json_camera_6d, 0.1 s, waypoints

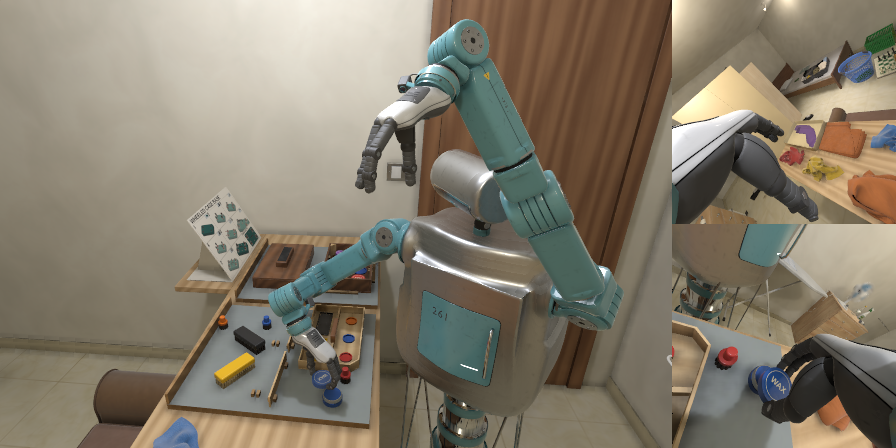R -34 389 1036, 1 92 39, 76 25 -60, 47, tips 15 14 124, 24 76 125, 7 75 125. L 77 -64 591, -12 96 25, 66 -11 74, 96, tips 15 12 123, 21 -106 124, 4 -106 125. Base. Camera 847, -1 -92 -39
{"right": {"position": [-0.034, 0.389, 1.036], "rotation": [0.650, -0.296, 0.700, 0.760, 0.247, -0.601], "gripper": 0.047, "thumb": [0.015, 0.014, 0.124], "index": [0.024, 0.076, 0.125], "middle": [0.007, 0.075, 0.125]}, "left": {"position": [0.077, -0.064, 0.591], "rotation": [-0.739, -0.257, 0.623, 0.662, -0.109, 0.741], "gripper": 0.096, "thumb": [0.015, 0.012, 0.123], "index": [0.021, -0.106, 0.124], "middle": [0.004, -0.106, 0.125]}, "base": [0.000, 0.000, 0.000]}

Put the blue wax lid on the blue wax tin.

{"right": {"position": [-0.009, 0.393, 1.027], "rotation": [0.595, -0.314, 0.740, 0.804, 0.224, -0.551], "gripper": 0.032, "thumb": [0.016, 0.034, 0.121], "index": [0.023, 0.066, 0.124], "middle": [0.006, 0.066, 0.123]}, "left": {"position": [0.077, -0.064, 0.590], "rotation": [-0.739, -0.258, 0.623, 0.663, -0.109, 0.741], "gripper": 0.096, "thumb": [0.015, 0.012, 0.123], "index": [0.021, -0.106, 0.124], "middle": [0.004, -0.106, 0.125]}, "base": [0.000, 0.000, 0.000]}
